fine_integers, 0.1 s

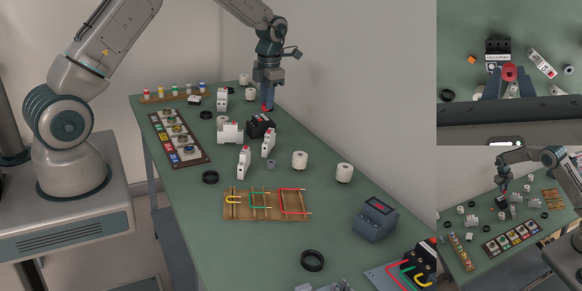R 626 153 923, 1 0 -100, 1 -100 0, 25. Base. Camera 136 -729 1378, 30 80 -52, 94 -35 0
62578,15315,92258,-31371,-164,-115,2497,0,0,0

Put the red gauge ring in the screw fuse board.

56632,16319,92246,-31380,-155,-13,13,0,1,0
